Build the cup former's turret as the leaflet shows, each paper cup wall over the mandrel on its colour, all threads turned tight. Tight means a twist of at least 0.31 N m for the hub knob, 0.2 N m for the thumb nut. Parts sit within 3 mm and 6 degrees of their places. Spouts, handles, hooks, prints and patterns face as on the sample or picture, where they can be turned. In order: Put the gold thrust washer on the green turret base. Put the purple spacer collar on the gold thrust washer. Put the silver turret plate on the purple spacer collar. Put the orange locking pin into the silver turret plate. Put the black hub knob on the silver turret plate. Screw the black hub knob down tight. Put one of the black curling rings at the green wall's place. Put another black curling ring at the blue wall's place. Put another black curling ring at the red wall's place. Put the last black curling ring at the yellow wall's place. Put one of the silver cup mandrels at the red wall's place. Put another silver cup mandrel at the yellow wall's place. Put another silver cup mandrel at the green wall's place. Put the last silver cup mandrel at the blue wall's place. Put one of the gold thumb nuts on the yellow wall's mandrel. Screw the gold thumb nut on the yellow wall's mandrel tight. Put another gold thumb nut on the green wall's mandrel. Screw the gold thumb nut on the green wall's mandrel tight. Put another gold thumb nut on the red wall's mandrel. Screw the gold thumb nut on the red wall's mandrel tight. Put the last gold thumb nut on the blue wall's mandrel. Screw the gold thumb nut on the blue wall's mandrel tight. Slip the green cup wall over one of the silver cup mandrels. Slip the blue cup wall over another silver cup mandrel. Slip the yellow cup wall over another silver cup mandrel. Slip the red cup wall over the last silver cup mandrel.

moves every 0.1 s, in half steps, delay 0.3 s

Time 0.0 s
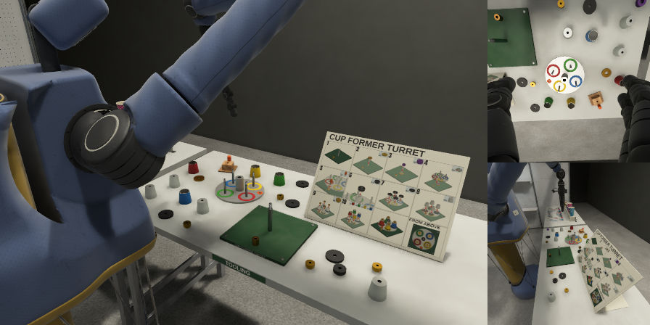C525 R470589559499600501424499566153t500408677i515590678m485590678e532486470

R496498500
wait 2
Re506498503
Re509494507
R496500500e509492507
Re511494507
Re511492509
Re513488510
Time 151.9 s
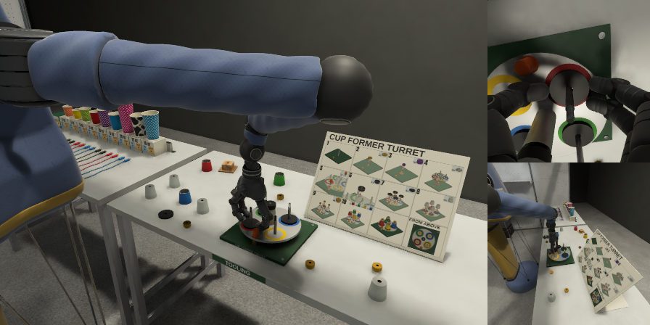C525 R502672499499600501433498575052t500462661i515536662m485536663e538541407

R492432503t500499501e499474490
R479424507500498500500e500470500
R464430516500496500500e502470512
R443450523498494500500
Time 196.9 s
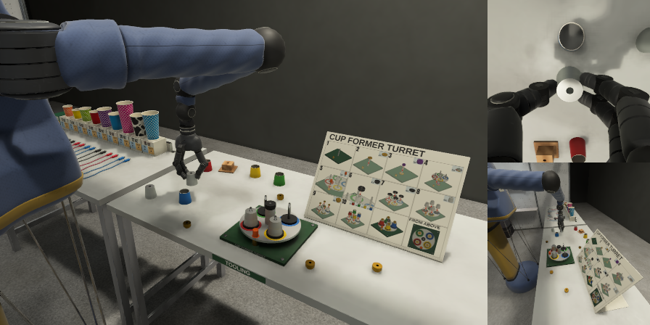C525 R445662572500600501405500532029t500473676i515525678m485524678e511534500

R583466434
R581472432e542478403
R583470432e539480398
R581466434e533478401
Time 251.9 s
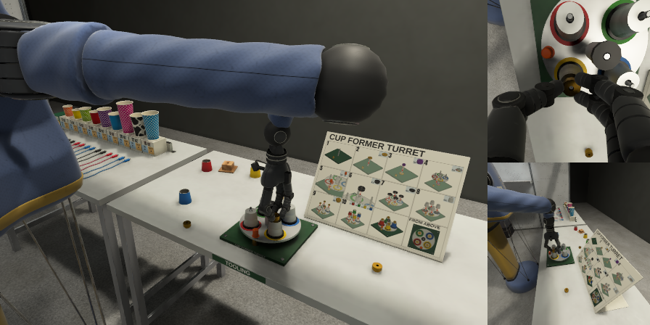C525 R521655484500600500564500577015t500481676i515518678m485519678e534534384

hold
R496496500500504500500
R496496500500508500500
R496496500500514500500
R496496500498516500500
R496496500498516500500
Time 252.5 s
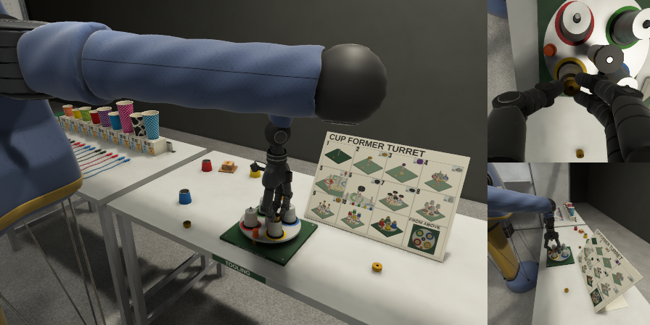C525 R521655484500600500556500583015t500481676i515518678m485519678e534534384

R498496500500516500500
hold
hold
Rt500523490i500483493m500481493
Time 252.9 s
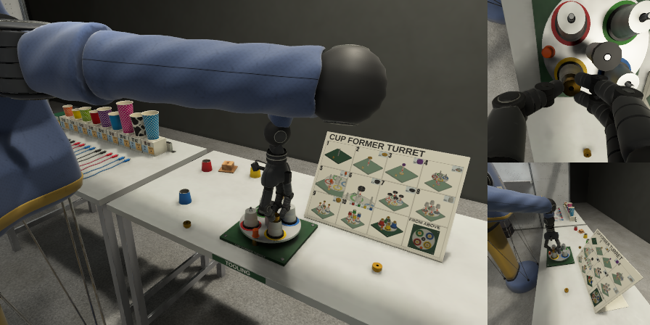C525 R521655484500600500563500577015t500481676i515518678m485519678e535534385

Rt500508497i500494498m500493498
Rt500499500i500501500m500501500
Rt500498500i500502500m500502500
Rt500497500i500503500m500502500
R498498498t500497500i500505500m500503500
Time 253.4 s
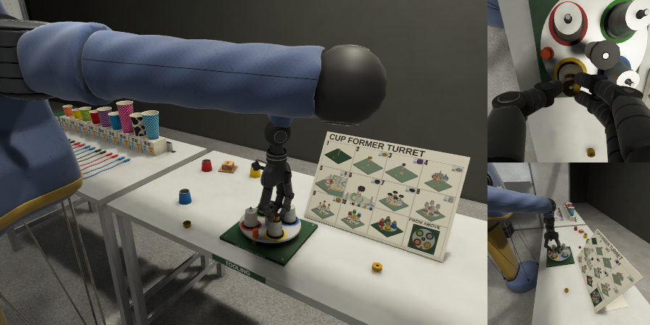C525 R521655485499600500566500575017t500480676i515518678m485520679e534535384

Rt500494500i500509500m500505499
Ri500510500m500505499
Rt500497500m500503499
Ri500501500m500501500
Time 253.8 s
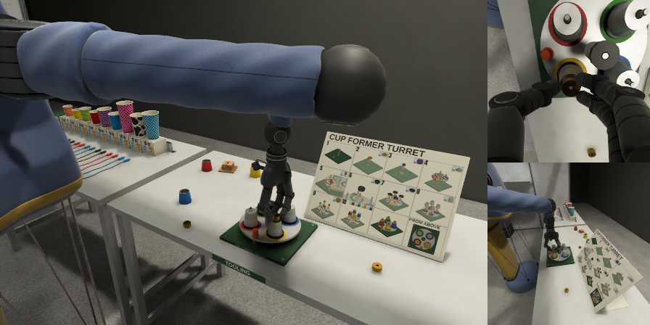C525 R521655485499600500566500575024t500476677i515521678m485524679e534535384

Rm500499500
Ri500498500
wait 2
R496494500
R496486500
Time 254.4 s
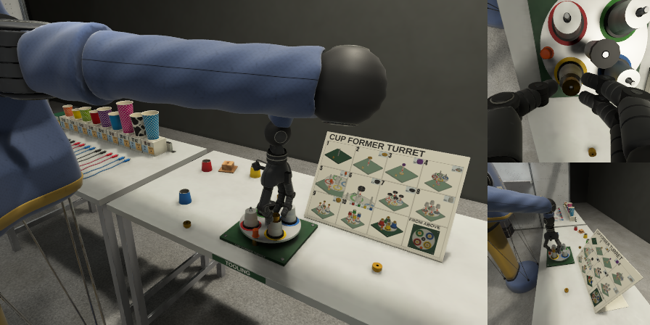C525 R521655484499600500567500574032t500472677i515527678m485526678e534535384

R498474504
R500464512500494498500
R501458524500488498500e504486515
R503460541500480500500e508486533
R507470553498472500500e512486552
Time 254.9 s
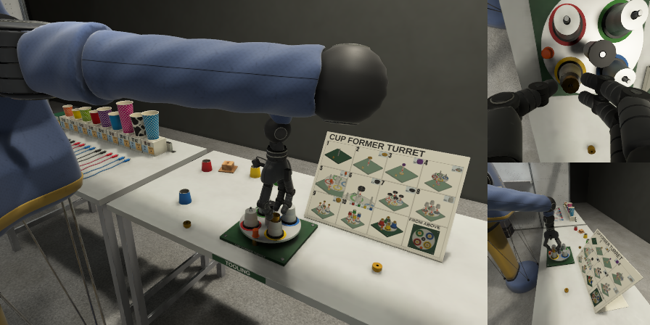C525 R521652485500600500566500575032t500472677i515527678m485526678e534534384

R508484564498466500500e514480568
R510492568500464500500e513478570
R509494572500464500500e509484572
R510500568500464498500e508498567
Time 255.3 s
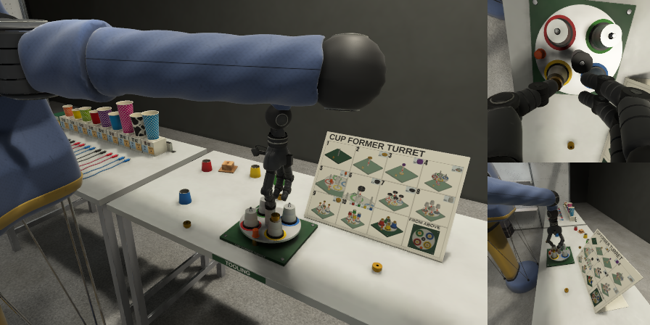C525 R522645494500600500553500585032t500472677i515527678m485526678e536531391

R510506568500462498500e508502567
R509510570502462500500e506502565
R507516571502464500500
R509522570500464498500
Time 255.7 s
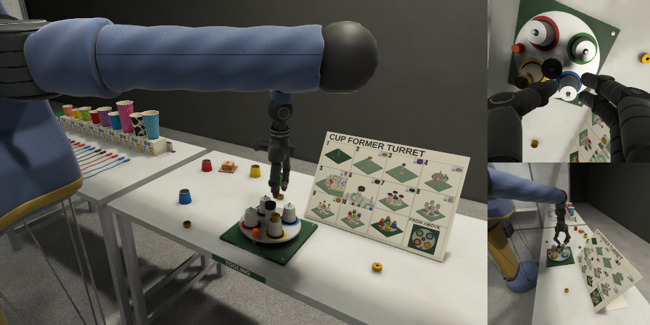C525 R525645509500600499528501596032t500472677i515527678m485526678e538527407

R510526568500464498500
R508526567500464498500
R509526570502462498500e495510574
R509526570502462500500e491510571
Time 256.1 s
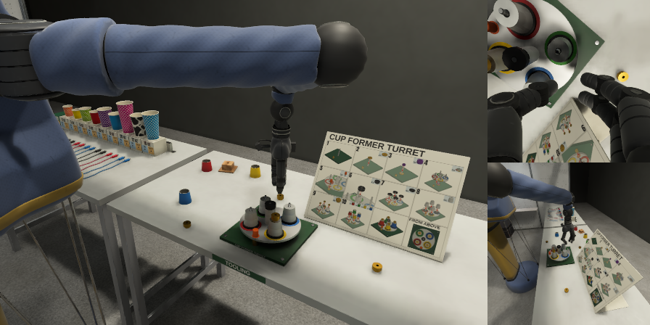C525 R528650524500600499501501600032t500472677i515527678m485526678e538528423

R509526570502464500500e489508573
R510526568502464498500
R510526568500464498500
R508528565500466498500
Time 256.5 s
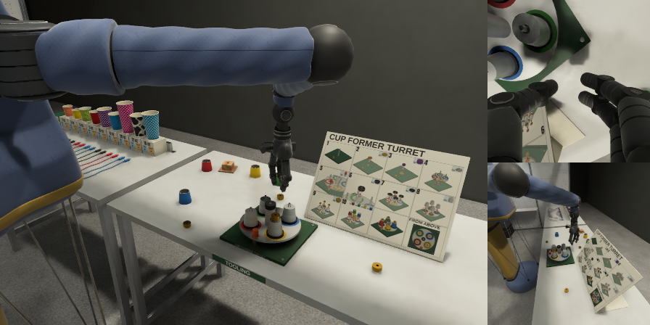C525 R530656539499600499473500596032t500472677i515527678m485526678e537530438

R505530555502470498500
R503530543502476498500
R503524527502486498500
R500516512500492500500
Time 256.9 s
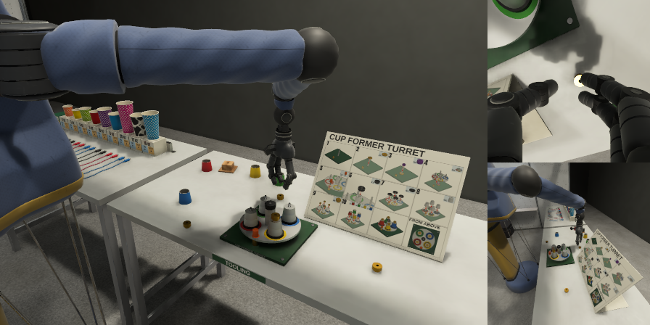C525 R533663554500600499450501586032t500472677i515527678m485526678e533532454

R498506504
R496500501
hold
hold
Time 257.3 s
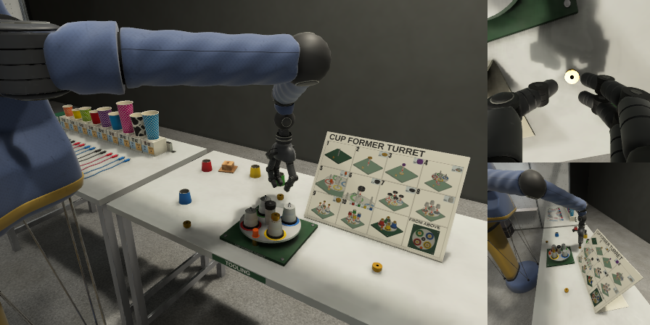C525 R534668559500600499441501581032t500472677i515527678m485526678e531535462

R498504500
R496514500502500498500
R494528499
R494536499e494524513
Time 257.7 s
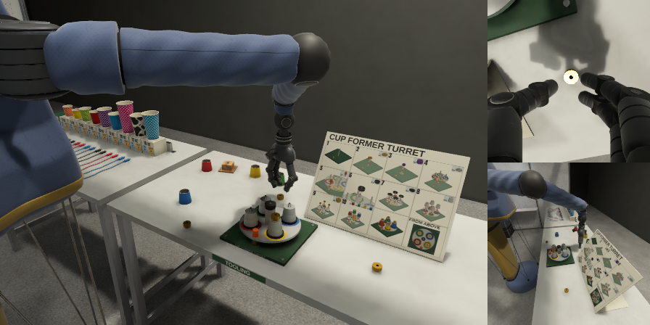C525 R534669559500600499441500581032t500472677i515527678m485526678e531535462

R496534500e493520511
R498528500e495520511
R498516500
R496506500
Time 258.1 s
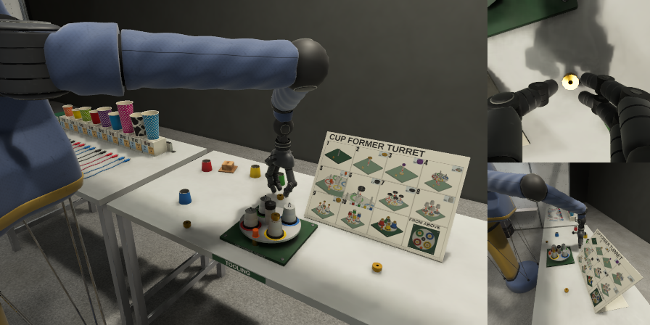C525 R533676559500600500441500581032t500472677i515527678m485526678e530539463

hold
hold
hold
Rt500504500i500496500m500496500
Rt500505500
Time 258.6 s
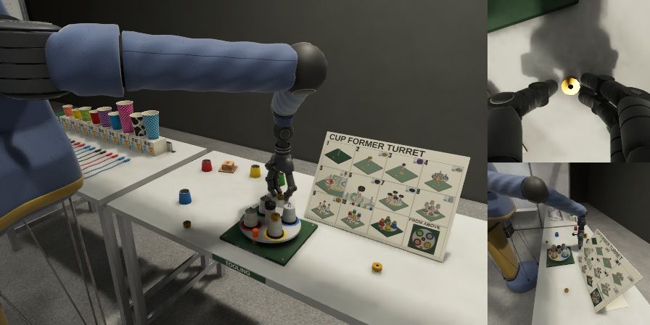C525 R533679559500600500441500581032t500472677i515527678m485526678e530541464

Rt500505500i500495500m500496500
Rt500505500i500495500m500496500
Rt500505500i500495500m500496500
Rt500501500i500501500m500496500
Rt500499499m500496500
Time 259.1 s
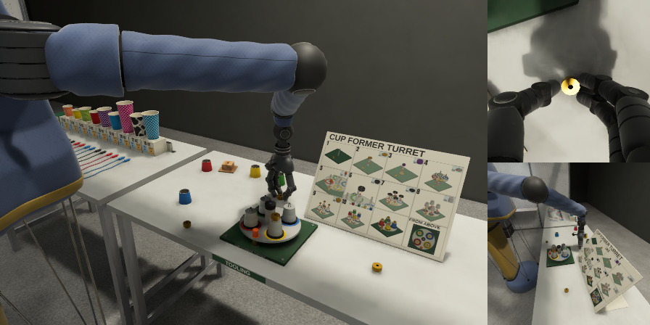C525 R533679559500600500441500581024t500477677i515523678m485523678e530541464

Rt500502499i500498499m500501500
Rt500506498i500495499m500499499
Rt500508498i500494499m500497499
Rt500508498i500494499m500495499
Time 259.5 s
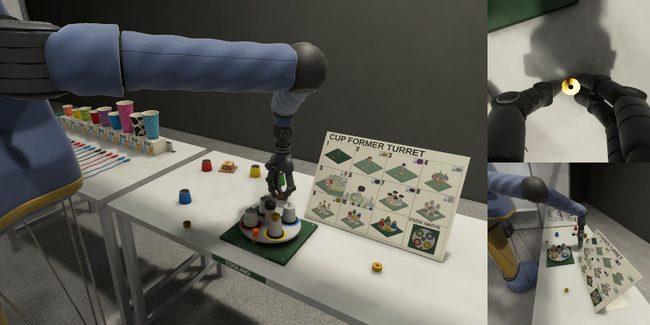C525 R533679559500600500441500581021t500478677i515523678m485519678e530541464

R496490498500498500500i500493498m500495498
R497482496500496500500m500495498
R493472491500488500500
R492466485500482500500
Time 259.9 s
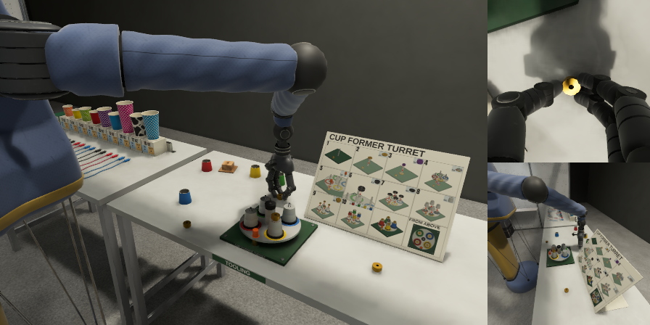C525 R533679559500600500441500581018t500480676i515522678m485519678e530541464

R491466479500474500500
R487470474500466500500
R485472476500462500500t500508497i500492497
R487474474500462500500t500509497m500495498e506478483
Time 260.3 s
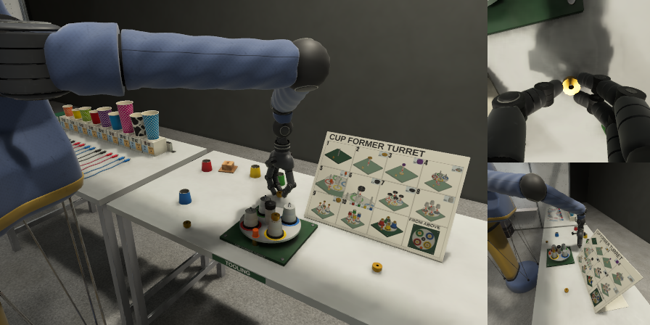C525 R533675557500600500435500576018t500480677i515521678m485519678e531538461

R487476474500462500500t500510496i500491497m500494498e506474487
R485476474498462500500
R485474474498462500500
R487474472500464500500
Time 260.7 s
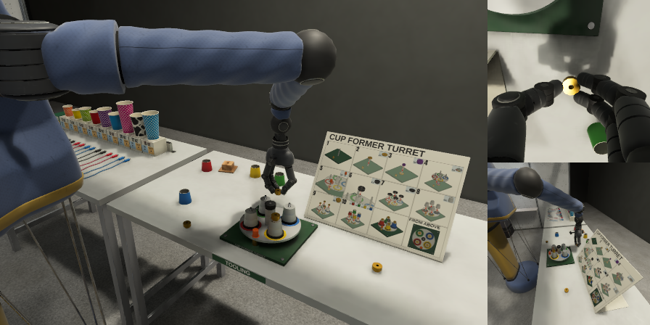C525 R530669552500600501417500556017t500480677i515521678m485518677e533532456

R487474472500462500500
R487474474500462500500
R485474474498462500500
R483476472498462500500
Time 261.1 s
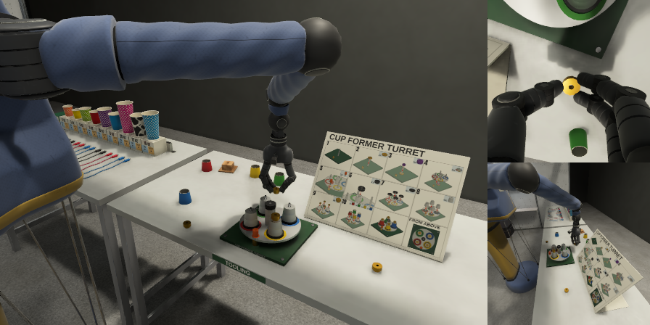C525 R528665546501600501405500531017t500481676i515521678m485518677e534527451

R485474474500462500500e502478482
R487474474500462500500
R487474474500462500500
R485474472498462500500
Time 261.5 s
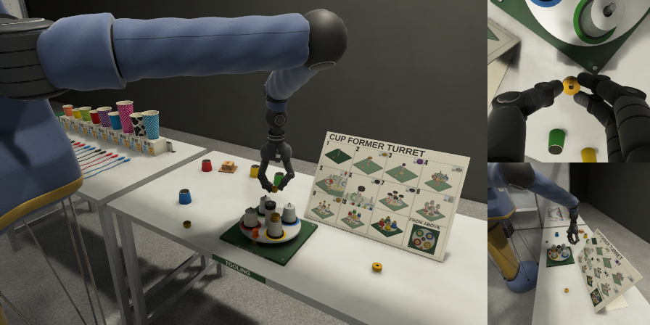C525 R525660541501600501400501503017t500481676i515521678m485518677e535523446

R485474474498464500500
R485476474498464502500
R487476472500462502500e501480480
R485476474500462500500e501478480
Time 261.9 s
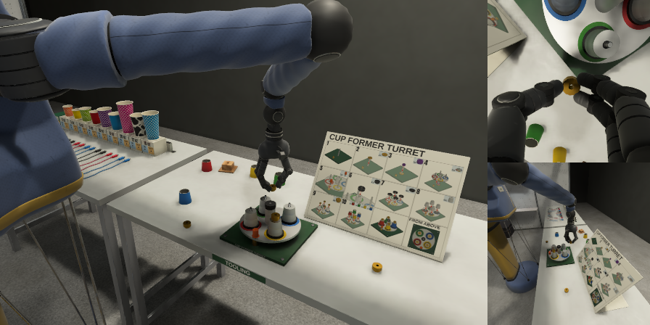C525 R523655535501600501403501474017t500481676i515521678m485518677e536518441

R485476474500462500500
R485480472498462500500
R487484472498464500500
R487486476500464500500e503506474
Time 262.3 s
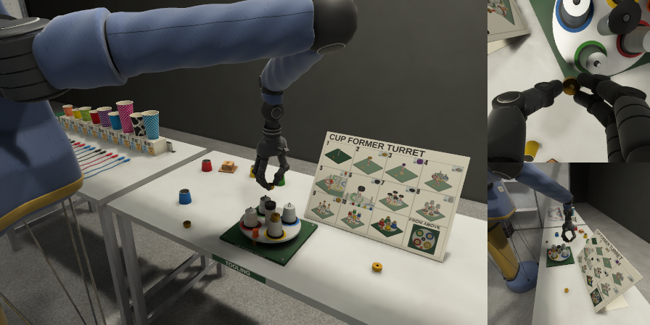C525 R520651530500600501414501449017t500481676i515521678m485518677e536513436

R485488476500462500500e507522463
R485492474500464500500
R487496476500468500500
R488500482500474500500
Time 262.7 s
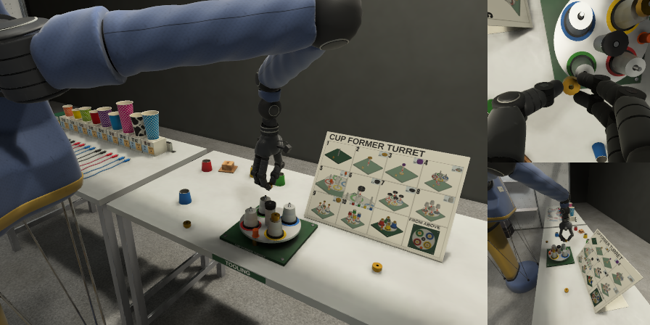C525 R518647524500600500432501427017t500481676i515521678m485518677e537511430

R491504489498484500500
R495504493498490500500
R496502498
hold
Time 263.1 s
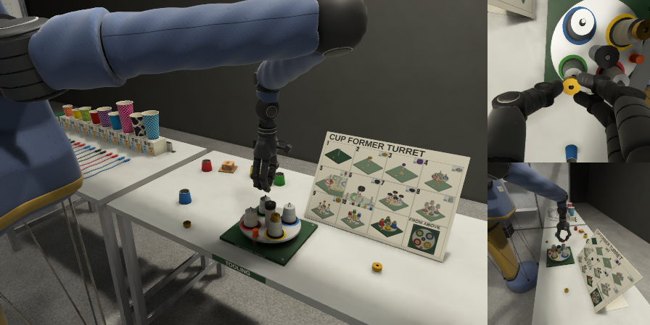C525 R516647520500600501451501413017t500481676i515521678m485518677e537514425

hold
hold
R496498500
R494504501
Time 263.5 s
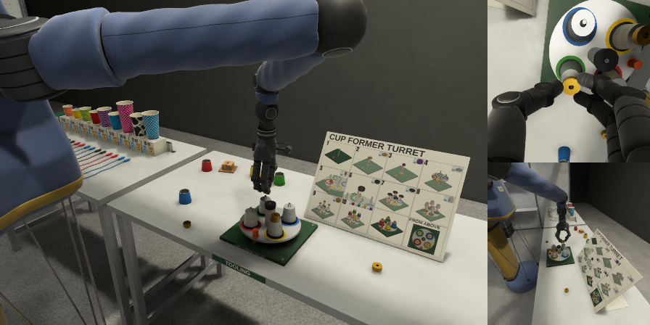C525 R516648519500600500455500411017t500481676i515521678m485518677e538514425

R494508501500500502500
R496506500
R498506500
R498506500
R496506500
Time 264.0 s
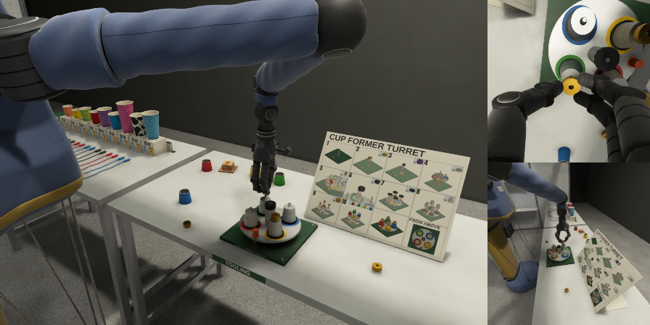C525 R515650519500600500455500411017t500481676i515521678m485518677e538515426

R496506500t500509497i500490496
R496506500
R498508500
R498508500
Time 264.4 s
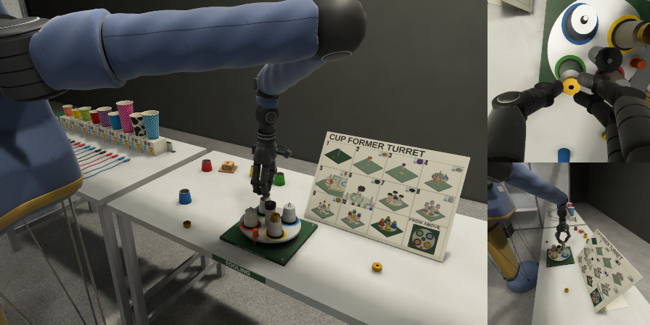C525 R515652519499600500455500411017t500481676i515521678m485518677e538516426

R496506500
R496504500
R498496500
hold
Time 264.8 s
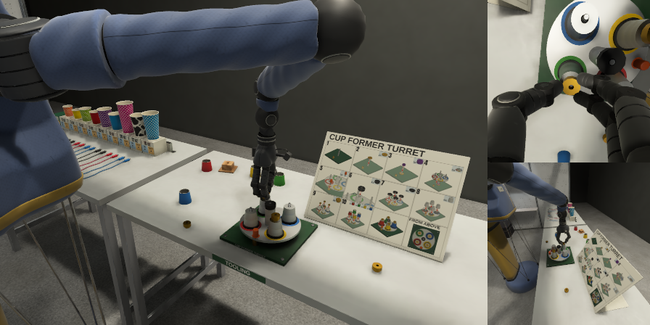C525 R515654519499600500455499411017t500481676i515521678m485518677e538517427

hold
hold
hold
hold
